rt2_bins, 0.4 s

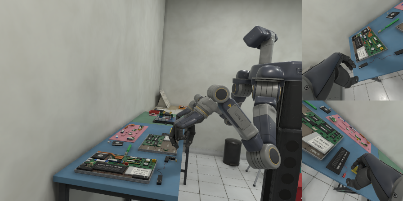R 453 -273 66, 0 1 -100, 100 -1 0, 21, tips 15 20 125, 15 69 125, 6 43 74, -10 40 66, -21 39 60. L 433 429 155, 0 0 -100, -98 -20 0, 26, tips 15 -26 124, 23 -67 125, 7 -67 125, -10 -40 66, -22 -39 59. Base. Camera 431 1204 404, 17 -98 -11, -98 -18 7

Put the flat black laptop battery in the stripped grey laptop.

0 129 127 118 128 128 128 227 128 133 127 128 124 127 128 128 128 128 128 128 128 128 128 128 128 128 128 128 128 186 128 128 128 128 128 128 128 128 128 128 128 128 128 128 128 128 128 128
